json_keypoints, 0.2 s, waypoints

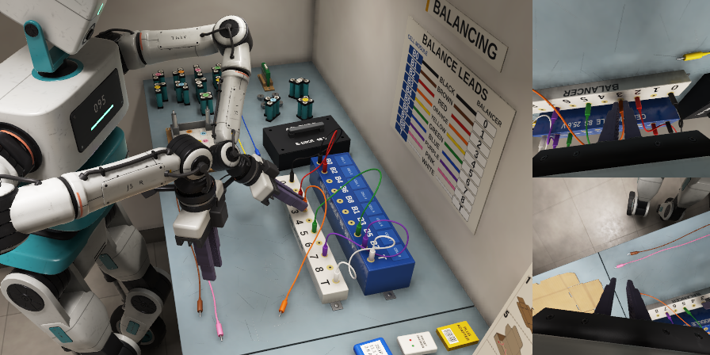R 458 -220 193, 9 0 -100, 0 100 0, 24. L 560 149 62, 65 33 -69, -47 88 -2, 10. Base. Camera 730 -879 982, -19 75 -63, 97 25 0
{"right": {"points": [447.7, -220.2, 312.9, 458.1, -242.1, 193.3, 458.3, -197.6, 193.4]}, "left": {"points": [482.5, 109.0, 144.4, 553.2, 162.1, 61.8, 567.3, 135.5, 62.3]}, "base": [0.0, 0.0, 0.000]}

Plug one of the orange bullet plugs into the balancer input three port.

{"right": {"points": [449.1, -220.0, 312.2, 459.3, -241.9, 192.5, 459.5, -197.4, 192.7]}, "left": {"points": [481.9, 109.4, 127.0, 553.6, 157.4, 43.0, 563.2, 139.3, 43.4]}}
